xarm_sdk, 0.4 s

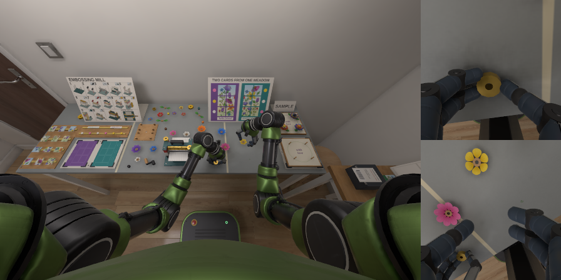R 525 -197 132, 0 0 -100, -55 -84 0, 38, tips 0 -28 146, 12 27 147, -12 28 147. L 445 -35 17, 1 0 -100, -26 -97 0, 18, tips 0 18 145, 12 -17 147, -12 -18 146. Base. Head 0 57. Camera 103 -1 800, 54 0 -84, 0 -100 0
right.set_servo_cartesian([524.6, -197.4, 132.2, 179.9, -0.1, -33.3])
right.set_gripper_position(259)
right.move_thumb(0.0, -28.1, 145.5)
right.move_index(11.5, 27.5, 146.9)
right.move_middle(-11.5, 27.5, 146.8)
left.set_servo_cartesian([444.5, -35.5, 16.6, 180.0, -0.4, -15.2])
left.set_gripper_position(125)
left.move_thumb(0.0, 17.9, 145.1)
left.move_index(11.5, -17.5, 146.6)
left.move_middle(-11.5, -17.9, 146.2)
base.move(0.0, 0.0, 0.0)
head.move(0.0, 57.3)

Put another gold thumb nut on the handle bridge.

right.set_servo_cartesian([524.6, -197.5, 132.2, 179.9, -0.1, -33.3])
right.move_thumb(0.0, -28.2, 145.5)
right.move_index(11.5, 27.6, 146.9)
right.move_middle(-11.5, 27.3, 147.1)
left.set_servo_cartesian([444.4, -35.7, 29.5, 179.9, -0.4, -15.2])
left.set_gripper_position(24)
left.move_thumb(0.0, 12.2, 143.6)
left.move_index(11.5, -12.3, 144.9)
left.move_middle(-11.5, -12.9, 144.7)
